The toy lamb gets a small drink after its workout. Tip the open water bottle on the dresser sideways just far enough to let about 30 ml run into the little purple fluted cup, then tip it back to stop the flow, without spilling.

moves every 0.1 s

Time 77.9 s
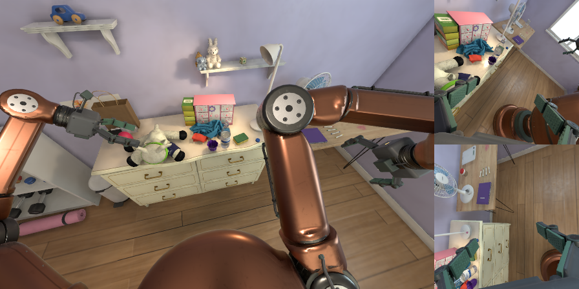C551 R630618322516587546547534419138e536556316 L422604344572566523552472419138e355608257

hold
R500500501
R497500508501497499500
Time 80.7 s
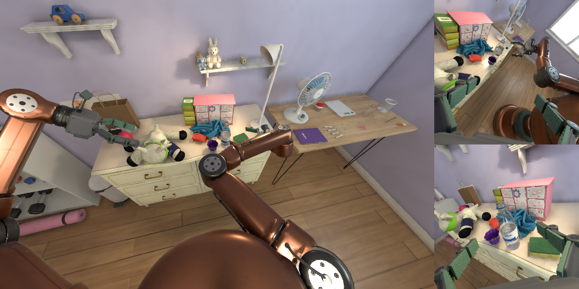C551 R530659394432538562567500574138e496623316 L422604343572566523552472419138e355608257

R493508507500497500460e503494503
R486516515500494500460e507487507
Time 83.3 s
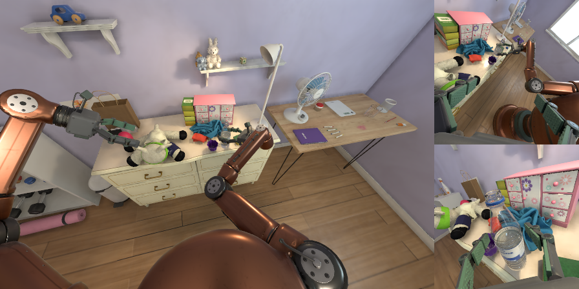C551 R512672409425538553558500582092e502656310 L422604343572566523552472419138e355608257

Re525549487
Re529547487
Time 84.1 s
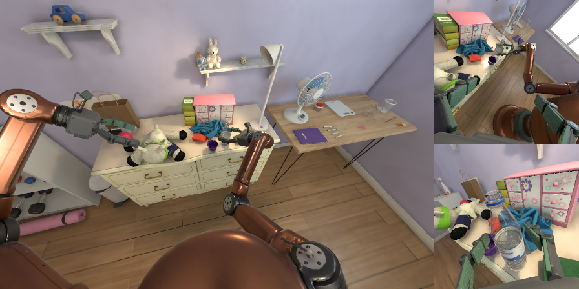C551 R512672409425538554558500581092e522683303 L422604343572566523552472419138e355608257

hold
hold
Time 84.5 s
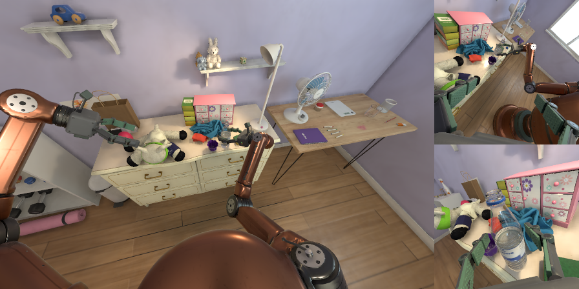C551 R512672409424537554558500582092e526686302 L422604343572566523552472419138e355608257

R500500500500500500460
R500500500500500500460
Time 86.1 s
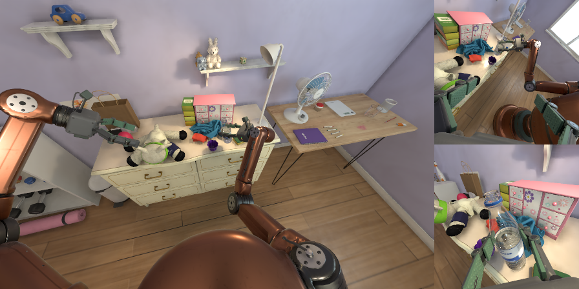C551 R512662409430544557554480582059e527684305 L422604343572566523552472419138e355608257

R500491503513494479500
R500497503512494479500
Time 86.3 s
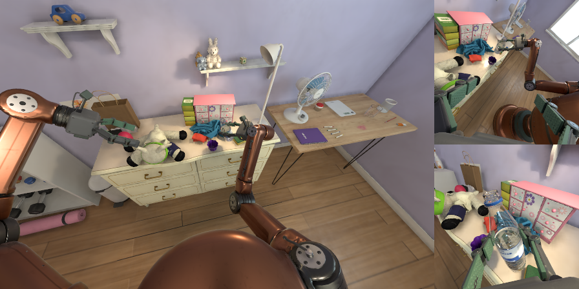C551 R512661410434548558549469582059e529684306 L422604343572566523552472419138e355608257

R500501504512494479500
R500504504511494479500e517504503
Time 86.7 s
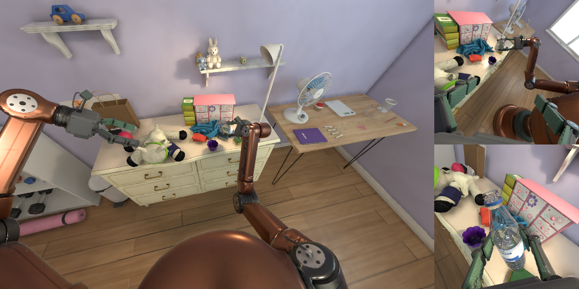C551 R512662411441554560536452580059e534685307 L422604343572566523552472419138e355608257

R500509504510494478500
R500510504510494477500
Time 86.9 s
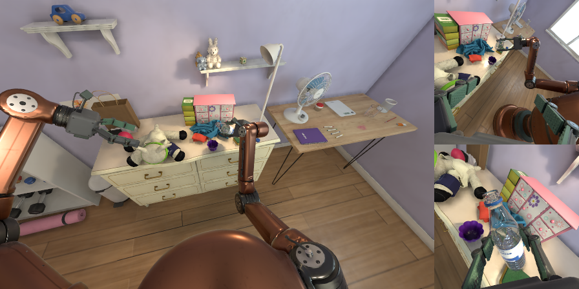C551 R511663412447558561525442578059e536685308 L422604343572566523552472419138e355608257

R500512503510495477500
R501513503510496477500
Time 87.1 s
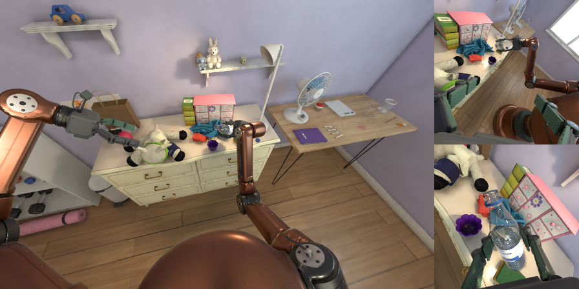C551 R511665413452561563516436575059e538686308 L422604343572566523552472419138e355608257

R501515503510497478500
R500515502511497478500
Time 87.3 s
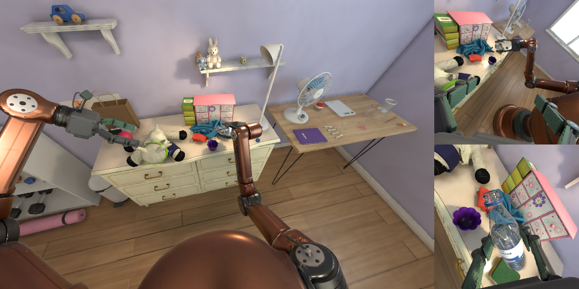C551 R512668413459563565507431572059e540687307 L422604343572566523552472419138e355608257

R500516502511498479500
R501514501510498482500
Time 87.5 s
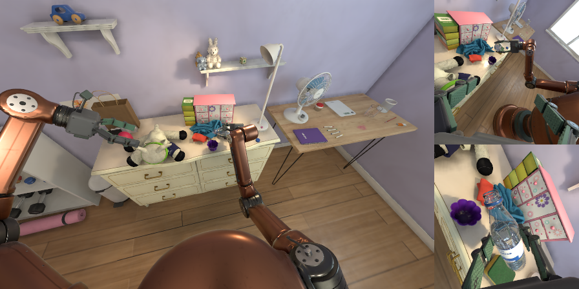C551 R512670414465564569498426567059e541689305 L422604343572566523552472419138e355608257

R501512501509499486500
R501508500506499491500
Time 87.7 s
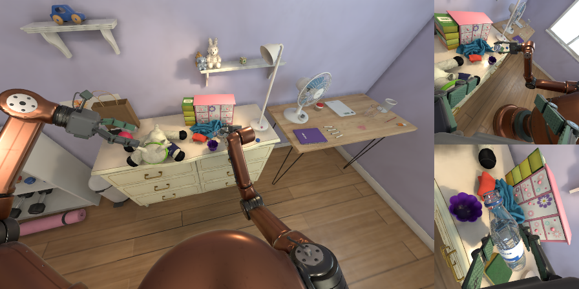C551 R512673414469563571492424564059e543691304 L422604343572566523552472419138e355608257

hold
hold
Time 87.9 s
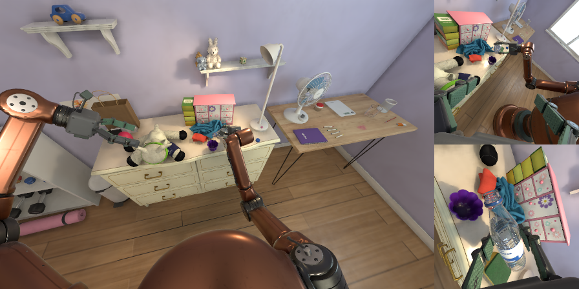C551 R512673414470563572490423563059e543692302 L422604343572566523552472419138e355608257

R500499499
hold
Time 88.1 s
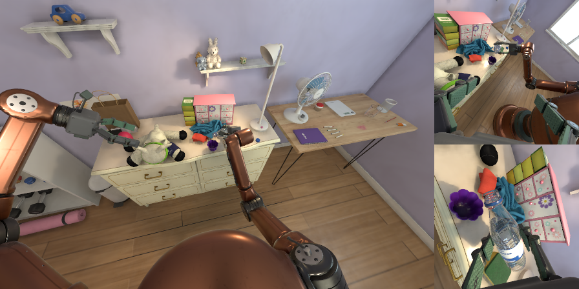C551 R512673414471563572490423563059e544692302 L422604343572566523552472419138e355608257

hold
hold
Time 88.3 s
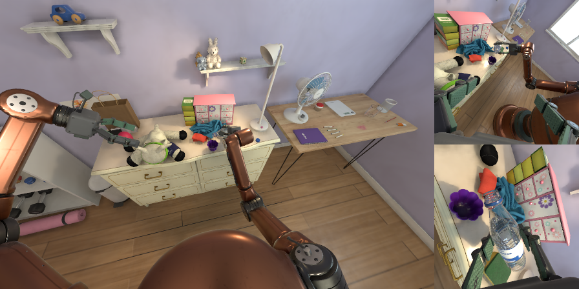C551 R512673414471563572490423563059e544692302 L422604343572566523552472419138e355608257

hold
R500498499
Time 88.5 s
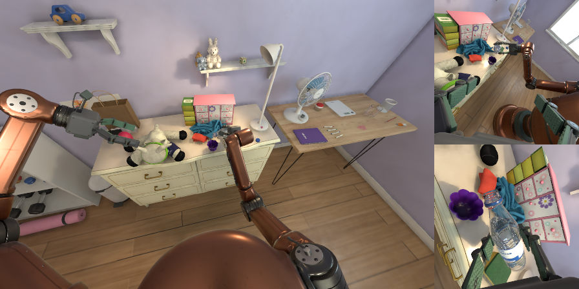C551 R512673414471563572490423563059e544692302 L422604343572566523552472419138e355608257

hold
R500498499501500499500
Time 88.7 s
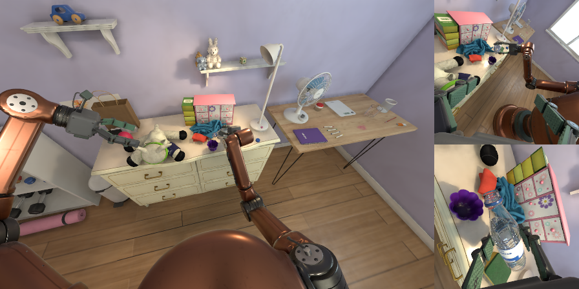C551 R512673414471563572490423563059e543692302 L422604343572566523552472419138e355608257

hold
hold
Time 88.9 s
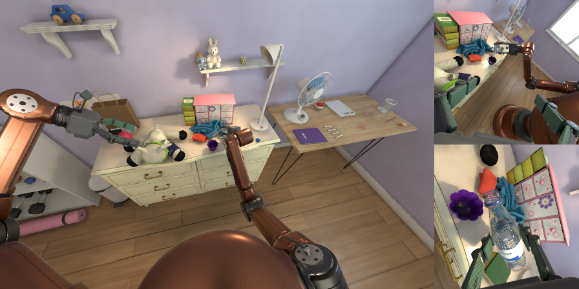C551 R512673414471562573489423562059e543692302 L422604343572566523552472419138e355608257

hold
R503502500502500496500
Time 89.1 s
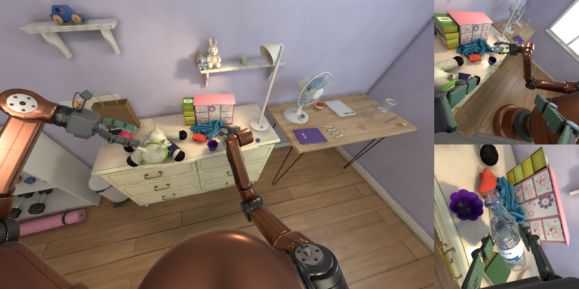C551 R512673414471562573489423562059e543692302 L422604343572566523552472419138e355608257

R505505500504500493500
R506508500506501491500
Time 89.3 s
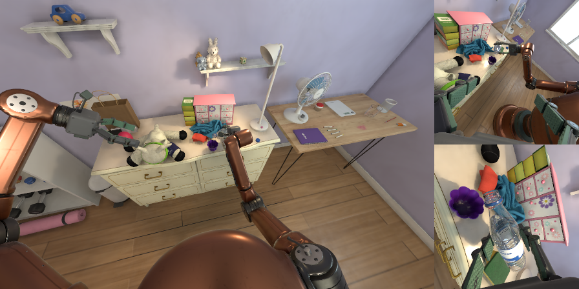C551 R512674414473562573487422561059e544692302 L422604343572566523552472419138e355608257

R505509500508500490500
R504508500508500489500e512510490
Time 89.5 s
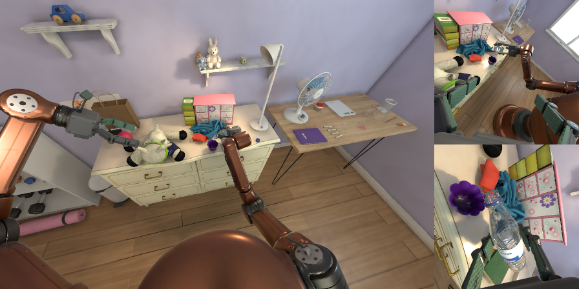C551 R513676414477560576482420558059e545694300 L422604343572566523552472419138e355608257

R502505500508500489500
R502502499507500491500
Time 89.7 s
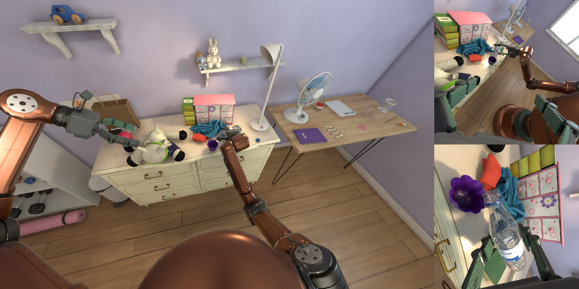C551 R513677414480558579478419555059e547695299 L422604343572566523552472419138e355608257

R501499499505500493500
R500496499504500495500
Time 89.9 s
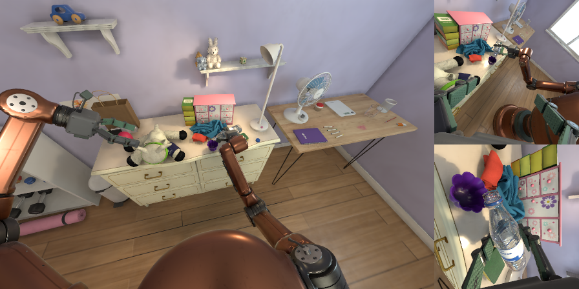C551 R513677414482557580475419553059e548696298 L422604343572566523552472419138e355608257

R500495499503500495500
hold
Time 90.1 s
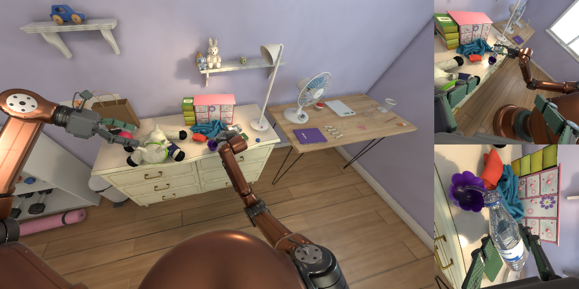C551 R514676414483556581473418551059e548696298 L422604343572566523552472419138e355608257

R500497499502500497500
hold
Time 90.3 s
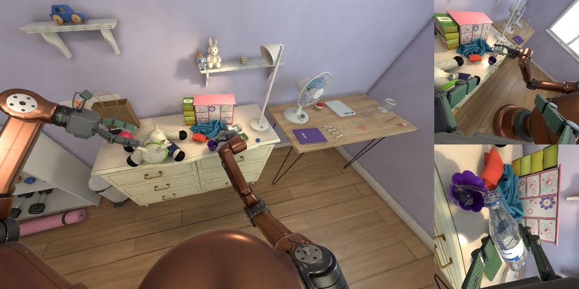C551 R513676414484556582472418550059e548696298 L422604343572566523552472419138e355608257

hold
hold
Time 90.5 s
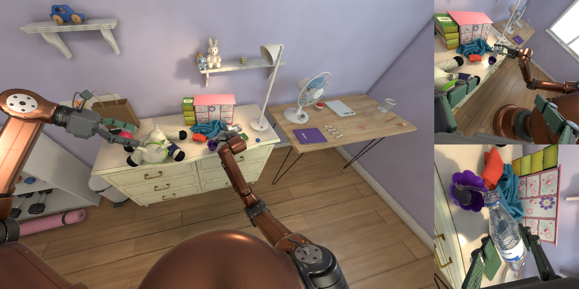C551 R513676414485556582471418550059e548696298 L422604343572566523552472419138e355608257

hold
R500498500501500499500
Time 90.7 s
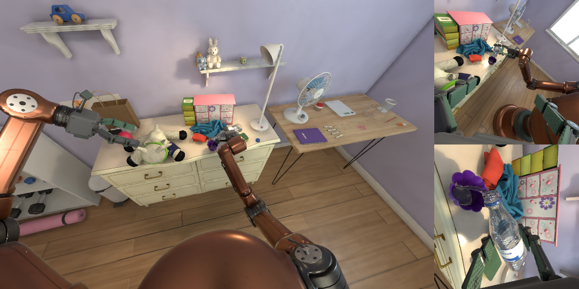C551 R513676414485556582471418550059e548696298 L422604343572566523552472419138e355608257

hold
hold
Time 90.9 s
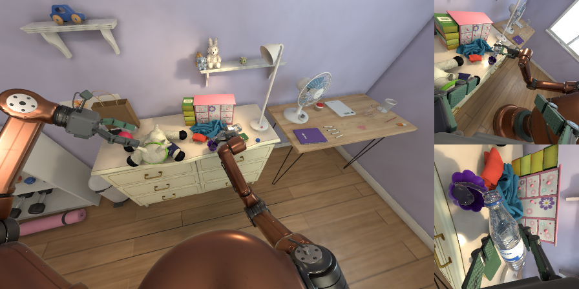C551 R513676414485555582471418550059e548696298 L422604343572566523552472419138e355608257

hold
hold
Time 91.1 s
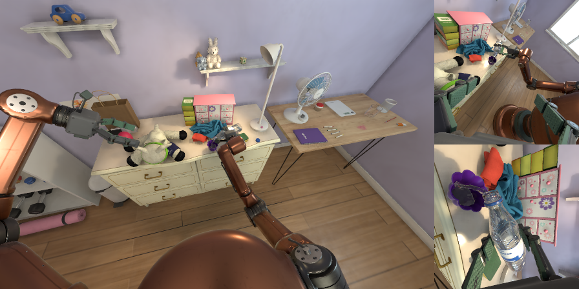C551 R513676414485555582471418550059e548696298 L422604343572566523552472419138e355608257

R501498499
R501498499501500499500
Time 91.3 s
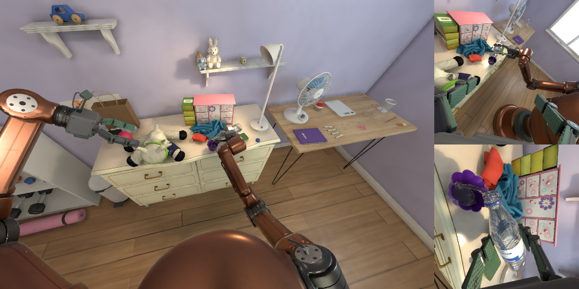C551 R513676414485555582471418550059e548696298 L422604343572566523552472419138e355608257

hold
R500500499500500500500
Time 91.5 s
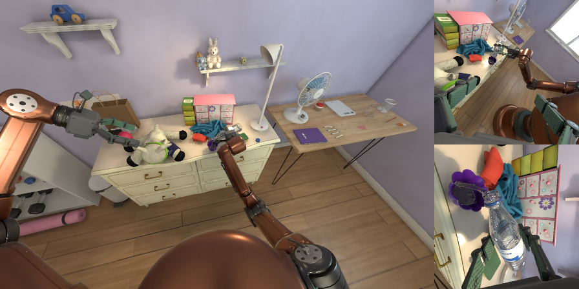C551 R513675414485555582470418549059e549696298 L422604343572566523552472419138e355608257

R499501498499500502500
R497503497496500506500
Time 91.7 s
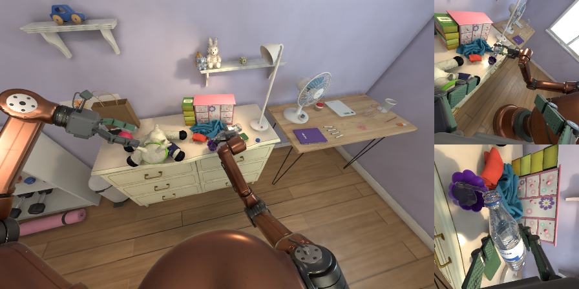C551 R513676414485555582471418550059e549696298 L422604343572566523552472419138e355608257

R496503497494500509500
R496498497491500513500
